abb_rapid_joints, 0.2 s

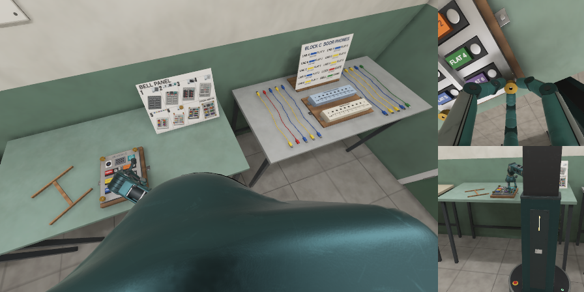R joints -46 13 86 -9 -59 -166, 396 309 912, 0 0 -100, -83 -56 0, 21, tips 0 -19 153, 17 10 153, -16 9 153. Torso joints 831. Base. Head -17 62. Camera 92 -19 1707, 45 -14 -88, -30 -96 0
MoveAbsJ [-46.4,12.7,85.6,-9.1,-59.4,-166.1], vmax, fine, tool0;
g_MoveTo 21.5;
Set_thumb [0.0,-19.3,152.6];
Set_index [17.0,9.8,152.8];
Set_middle [-15.7,9.1,153.0];
Set_torso [830.7];
Set_base [0.0,0.0,0.0];
Set_head [-17.2,61.9];

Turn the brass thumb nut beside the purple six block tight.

MoveAbsJ [-46.4,12.7,85.5,-9.1,-59.4,-166.1], vmax, fine, tool0;
g_MoveTo 3.5;
Set_thumb [0.0,-0.7,142.7];
Set_index [-6.2,-3.3,138.0];
Set_middle [7.4,-4.0,137.2];
Set_base [0.1,0.0,0.0];
Set_head [-17.1,61.9];
